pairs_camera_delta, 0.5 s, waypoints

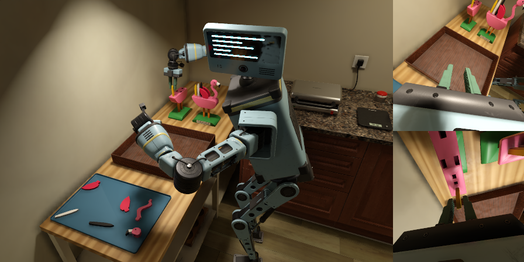R -155 -287 1790, -5 91 41, 90 22 -38, 22. L -208 -12 1304, 4 10 99, 100 -1 -4, 27. Base. Camera 1010, -3 -83 -56

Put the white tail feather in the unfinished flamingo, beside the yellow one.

R: position x=-3 y=-17 z=-92 rotation rx=-0.1 ry=-0.1 rz=+0.0 | L: position x=+0 y=+0 z=+0 | base forward=+0 left=+0 turn_left=+0.0
